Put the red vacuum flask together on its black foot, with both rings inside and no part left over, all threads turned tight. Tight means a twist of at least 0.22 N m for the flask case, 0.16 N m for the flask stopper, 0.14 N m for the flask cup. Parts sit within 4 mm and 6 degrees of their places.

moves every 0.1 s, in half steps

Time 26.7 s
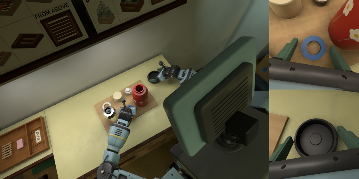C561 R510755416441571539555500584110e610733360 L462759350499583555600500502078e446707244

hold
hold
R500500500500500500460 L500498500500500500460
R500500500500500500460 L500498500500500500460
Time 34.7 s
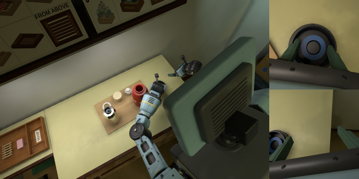C561 R547743417454575548573500569110e638731360 L518760392512583554598499480066e485710291

R492492494500498500500 L500486500
R482484487502496501500 L498474499
R463470474501494503500 L499460493500498500500
R448458460501490503500 L503452484500496500500
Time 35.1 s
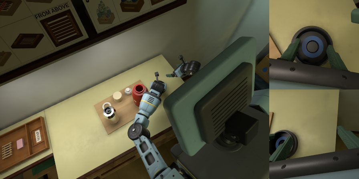C561 R541738412452574547570500571110e634731361 L518753391511583554598500481066e483708291

R436448453503486503500 L507454457502492501500
R429444449503484503500 L509464427502488501500
R424442445503482503500 L504476409501486498500
R425442443505480504500 L496482403501484498500
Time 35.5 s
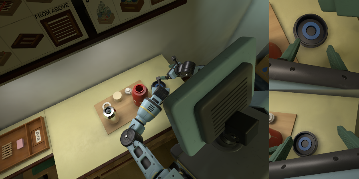C561 R526726401444571542560500580110e622730364 L519746375506583556600499490066e473709283

R425446443504478506500e433490507 L477488401502482501500
R425446443502478505500e429488505 L459494404502480501500
R423448442502478505500e429484505 L444498410500480500500
R421452442504476506460e430482503 L436500415500480500500
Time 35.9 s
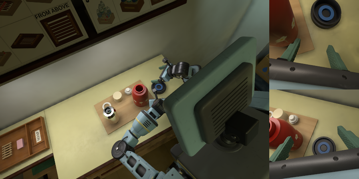C561 R509714388435568534546500589110e607727366 L510744355497582558600500505066e461712269

R422454440504476506460 L429500421502478501500
R421456437501476507460 L425500424502478501500e454498419
R419460436501476507470 L421500428502478501500e456492418
R419468436503476508500 L417502431500476500500e463490417
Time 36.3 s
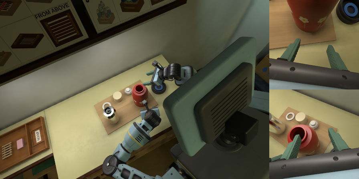C561 R492705374427564522529500596066e592722365 L493744338487581558598500522066e451712251

R418476434503476508500 L416502435500476500500e469488415
R417482431501478507500 L415498436502476501500e472484412
R417494431501478507500 L412502437502476501500e477482412
R418500429501478507500 L409500440502478501500e480476414
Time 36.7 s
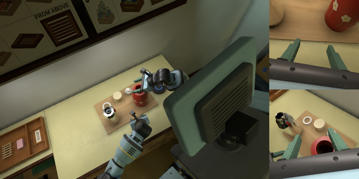C561 R473702359420560510512500599066e578719360 L474744324477580556592500539066e445709232

R421506428499478506500 L410500441502478501500e484472415
R421508428499480506500 L410500441502478501500e489468418
R423514429501482507500 L410500443501478503500e494466422
R425518428499482506500 L407500444501478503500e497464426
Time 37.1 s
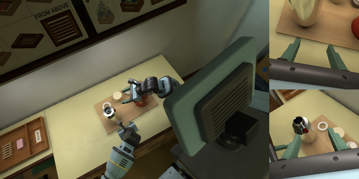C561 R456705343417556498497500600066e567717353 L454744311467579552584500554066e442702214

R432520433500484504500 L407500444502480501500e500462428
R441522442501488503500e466486473 L407500444502480501500e504462434
R459516459501492503500e481480493 L409500445501482503500e505462441
R478510477499496502500e491486500 L410500447501484503500
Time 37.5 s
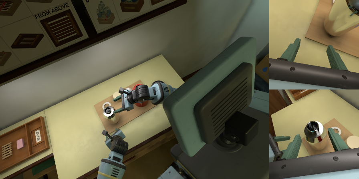C561 R445709332417555491489499599066e559713347 L433744299459578548576500565066e443694199

R491504491 L416500452501486503500
L427500458500488500500
L448500469500492500500
L467500480
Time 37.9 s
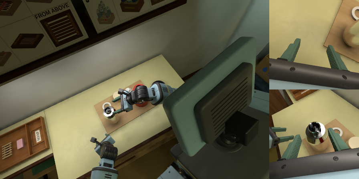C561 R444709331417554490488500599066e559712347 L420744291455577545571500571066e445688191

L484500491
L496500498500498500500
hold
hold
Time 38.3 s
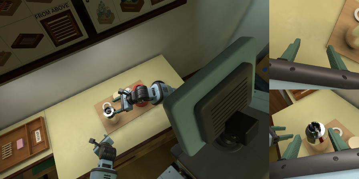C561 R444709331417554490488500599066e559713347 L418744290455577544570500572066e445687190

R494506499
R486514498
R474522495e489488495
R465526495e486478498
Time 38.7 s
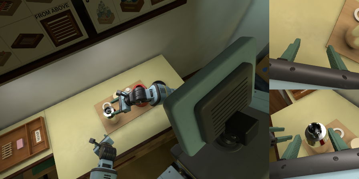C561 R440713330417555490488500599066e557711346 L418744290455577544570500572066e445687190

R464524497e483472499
R469520497e485474500
R475516497e487482494
R483514499
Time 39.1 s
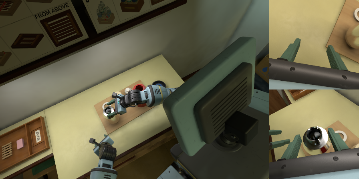C561 R433717329417555490488500599066e554706345 L418744290455577544570500572066e445688190

R487508499
R492506498
R496502500
hold
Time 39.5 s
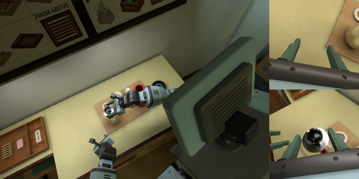C561 R432718329417555490488500599066e552705343 L418744290455577544570500572066e445687190

hold
R500500500499500502460
R500500500499500502460
R500500500500500500460
R500500500500500500460
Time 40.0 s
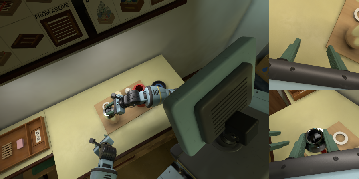C561 R432718329416554490488500599042e552706343 L418744290455577544570500572066e445687190

R500500500500500500490
R502500501500500500490
R500500500500500500490
R500500500
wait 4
R502488501 L499500511502502501500
R511478501 L501502527502504501500
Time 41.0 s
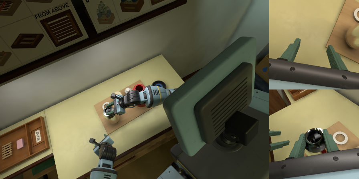C561 R432718329417554490488500599042e553705344 L418744291455577545570500571066e445688191

R537470497500502500500 L503504550501506503500
R565472493500506500500 L503508570503510503500
R588476490500508500500 L505508588505514504500
R602482490500510500500 L508510598506516505520e491536573
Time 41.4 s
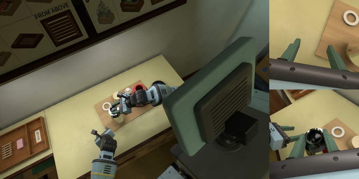C561 R445712328416555494492500600042e560710351 L419745306457575550575500566066e443696202

R608488490500510500500 L508510601506518505500e493532576
R609492489499510502500 L506508602508520506500e497530573
R609494493500512500500 L508510601508520506500e501530575
R609492498500512500500 L508510598506518505500e504524577
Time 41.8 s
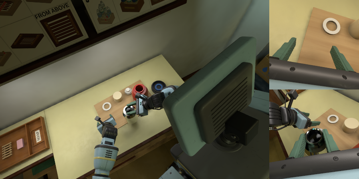C561 R469710326416555501501500600042e574719357 L420748328462570560584500554086e442702219

R609492508500512500500 L506508591507516503500
R606494523500514500500 L506508578505512503500
R603492539500514500500 L503506554504508502500
R598490550500514500500 L503504532
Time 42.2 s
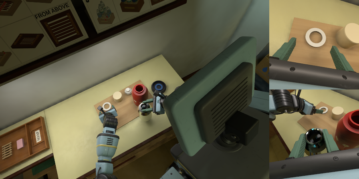C561 R492709331417555509511500599042e589723363 L422749345466567566589500546086e444706232

R591492562500512500500 L500502513
R584492572500512500500
R579492583500512500500
R570492587500512500500
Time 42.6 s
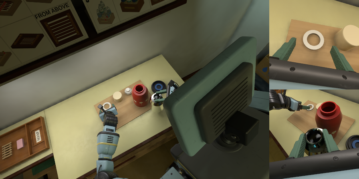C561 R511707346418555516520500598042e609723370 L422749347466567566589500546086e444706234

R560492585500510500500
R550494578502508501500
R534494560502506501500
R520496538
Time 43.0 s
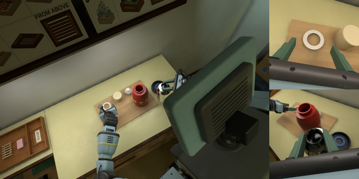C561 R522706363419555522526500597042e626719372 L422749347466567566589500546086e444706234

R508498517
hold
hold
R498498510 L497506505
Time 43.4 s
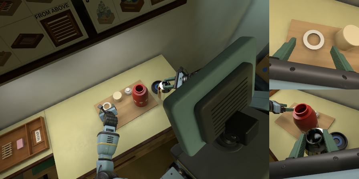C561 R523706365419555522526499597042e628718373 L422749347466567566589500546086e444706234

R495498526499500502500 L494512513499502502500
R489500548 L493520521
R485504566 L490526526
R484506572 L488526525
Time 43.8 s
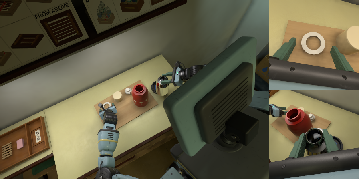C561 R520706377419555522526500597042e630717373 L420754352467567566589501545086e445708239

R483508569 L488522521
R485512561 L490516517
R489518552 L493514515
R493526534 L498510510
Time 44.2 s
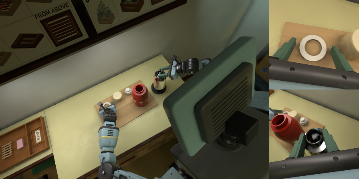C561 R517710389419555522526500597042e629716374 L418758356466567566589500545086e447709244

R497532516 L497506505500500500460
R498530504 L497502501500500500460
R500526500e511506494 L500500500500500500460
R501516498e510502498 L500500500500500500460
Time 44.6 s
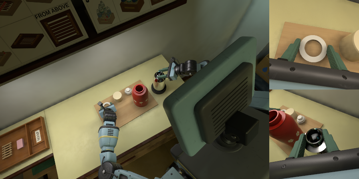C561 R516716391419555522526500597042e631718372 L417759356466567566589500545065e448710244

R503508499 L500500500500500500490
R501504498 L500500500500500500490
L500500500500500500490
hold
R500504500
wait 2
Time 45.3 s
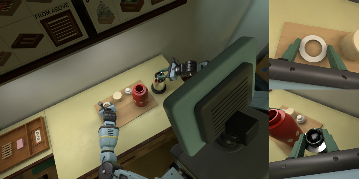C561 R516717390419554522526500597042e632718372 L417759356467567566589500545064e448710245

R500502500498500499518 L502486501
L505468503500502500500
R500498500 L515444507500504500500e486472498
L530426512498504499500
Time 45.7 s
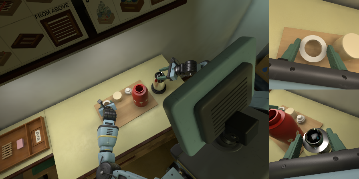C561 R516717390419554522526500597060e631718372 L420750357468567567590500543064e446707244

R508492497 L542412515496506498500
R521486497500502500500 L550406521496508498500
R543474502498510495500 L552404522496510498500
R561466511496520489500 L556406522495510497500
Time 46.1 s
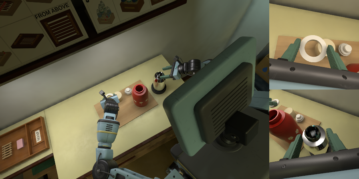C561 R523712391422557525531501595060e635716373 L431729361473569567593501537064e444699247

R569460518495526487500 L558408522495510497500e497454531
R571462524494530484500 L562412524495512497500e499454535
R568464525492530483500 L569418527495512497500e505458542
R566466524491530485500 L575426528495510497500
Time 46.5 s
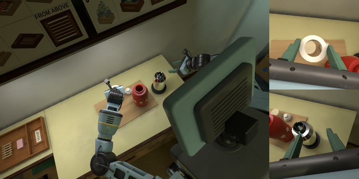C561 R538704395436566538551500586060e640709376 L445710367480573566596500529064e444689255

R566466524490532484500 L584438532496512498500
R566464524489532486500 L591450536496512498500
R566464524490528489500 L597468538494512499500
R562466522492524490500 L603484539494512499500
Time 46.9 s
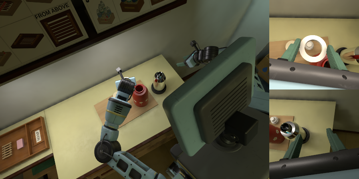C561 R553697401452575545569501572060e642701378 L466701374486575564598501520064e449683267

R548474516493516492500 L605498540496512498500
R531484510495510496500 L603506539496510498500
R513492506 L603510539496510500500
L602512541496510500500
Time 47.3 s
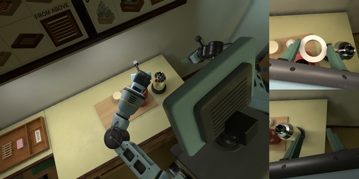C561 R558694403457578546574501567060e644697379 L486702382491577563599500513064e459682281

L603516539496510498500
L603520539496510498500
L596520536497508501500
L584518532497506501500
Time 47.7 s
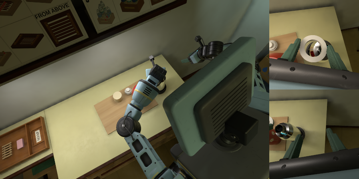C561 R558694403457578546574501567060e644697379 L511707391496580560600501506064e473682293

L560514523498504499500
L538508513
L517504506
hold
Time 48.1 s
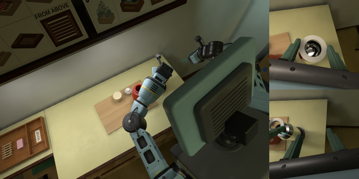C561 R558694403457578546574501567060e644697379 L518708394497580560600500505064e480682297

L498500499500502500500
hold
L500500500
hold
L503506499
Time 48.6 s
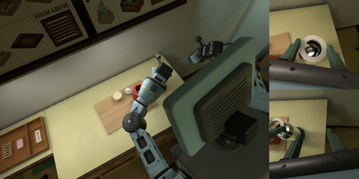C561 R558694403457578546574501567060e644697379 L518708394497580560600500504064e480682297

L503514499
L501518498
L501516498
L501514498
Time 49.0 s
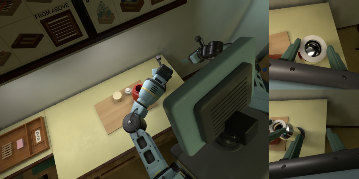C561 R558694403457578546574501567060e644697379 L518712394497580560600500504064e480684297

L501510498
L500504496
L501502494
L499502493
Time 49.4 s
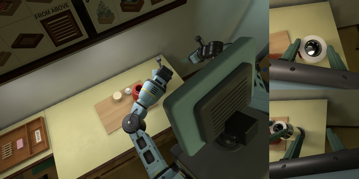C561 R558694403457578546574501567060e644697379 L518713393497580560600500504064e479685296

hold
L501502498504500500500
L501506498511500501500
L500508500515500500500
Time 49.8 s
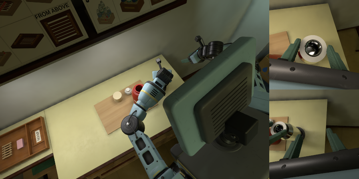C561 R558694403457578546574501567060e644697379 L518714392497577564600501504064e477687295

L500508500515500500500
L500504500511500501500
hold
hold
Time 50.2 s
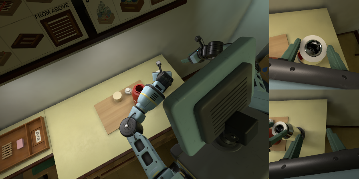C561 R558694403457578546574501567060e644697379 L518715392497572569600501504064e475689293

L500502500501500498500
L500506500503500499500
L500508500506500501500
L502508501508500502500
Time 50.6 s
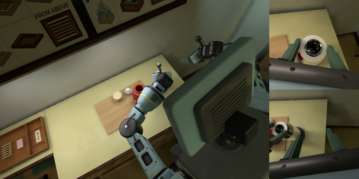C561 R558694403457578546574501567060e644697379 L518716392497570571600500504064e475691292

L502510501509500500500e494506493
L500512500
L500510500
L500510500500500500500
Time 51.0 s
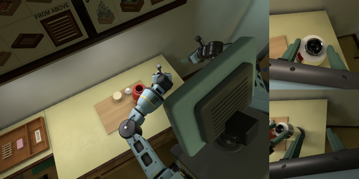C561 R558694403457578546574501567060e644697379 L518718392497567574600500504065e474692291

hold
hold
L500502500500500500515
hold
L499500502
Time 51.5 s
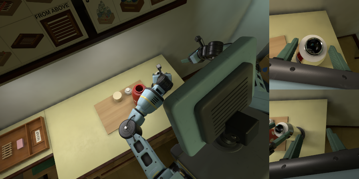C561 R558694403457578546574501567060e644697379 L518718392497567574600500504080e474692291

L498496499
L500490491
L499484482
L491470467
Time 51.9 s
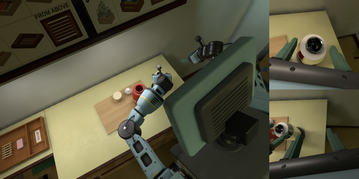C561 R558694403457578546574501567060e644697379 L518716390497567574600500504080e472692290

L477456454498500499500
R501500498 L457452445
L441456442496500500504
L430470437
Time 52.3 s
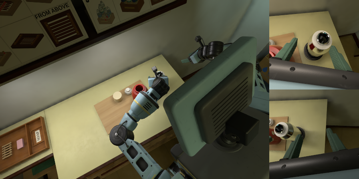C561 R559694402457577546574501567060e644697379 L510707379497568573600500504081e462688283

L426482435
L425494434496502500500
L426498435e447494425
L433502440496500498500e455494426
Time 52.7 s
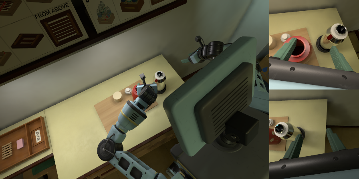C561 R559694402457577546574501567060e644697379 L494704364497570572600500503084e449687267

L442502449
L459500464
L475502478
L489500490
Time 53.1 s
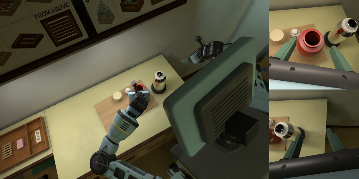C561 R558694402457578546574501567060e644697379 L484704356498570571600499504084e444687255

hold
hold
L499508506
L498516514499500502500
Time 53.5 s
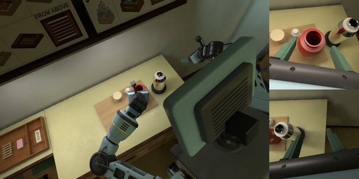C561 R559694402457578546574501567060e644697379 L484706356498571571600500504084e444687255

L497528525
L500536533
L500536533
L498530528500500500500
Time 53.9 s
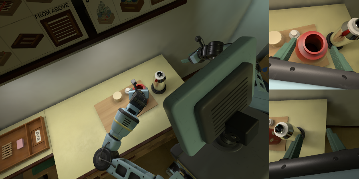C561 R559694403457578546574501567060e644697379 L483713363497571570600500504084e446691259

L501524522
L501520518
L501512512
L499508506
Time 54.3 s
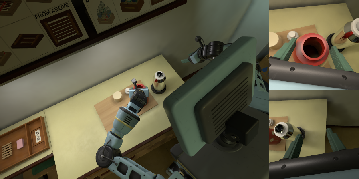C561 R559694402457578546574501567060e644697379 L483716367497571570600500503084e448693262

L498502504
L499500502
hold
L500500500500500500460
